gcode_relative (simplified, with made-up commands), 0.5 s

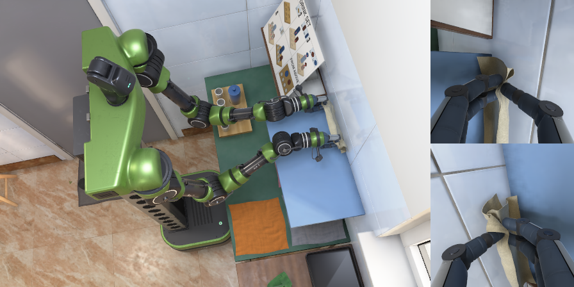R 739 -90 421, 77 4 -64, -64 13 -76, 0, tips 0 -5 141, 12 8 145, -12 7 145. L 740 85 420, 76 14 -64, 65 -4 76, 0, tips 0 6 141, 12 -8 145, -12 -9 144. Base. Camera 350 -612 1825, -6 40 -91, 98 -16 -13

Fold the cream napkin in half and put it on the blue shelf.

T1 G91 G1 X-24.8 Y1.0 Z-17.4 A-1.0 B1.5 C0.5 S0.0
T2 G91 G1 X-24.4 Y1.2 Z-16.8 A-1.5 B1.3 C0.2 S0.0
